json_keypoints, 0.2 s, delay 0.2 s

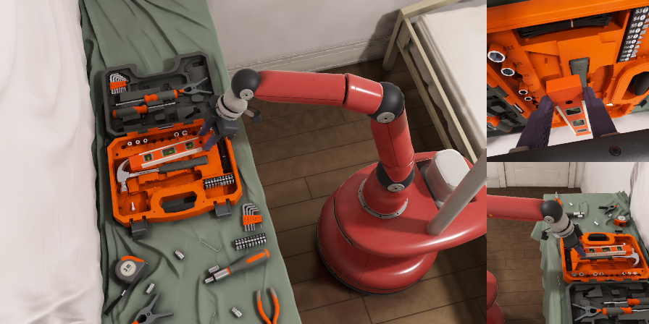R 620 -117 94, 55 4 -84, -6 100 0, 37. Camera 660 609 1230, -9 -48 -87, -97 24 -3
{"arm": {"points": [554.0, -121.3, 193.9, 621.5, -145.0, 93.5, 617.9, -88.5, 93.7]}}

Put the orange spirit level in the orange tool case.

{"arm": {"points": [545.8, -142.0, 165.1, 611.1, -154.1, 64.7, 611.8, -134.0, 64.7]}}
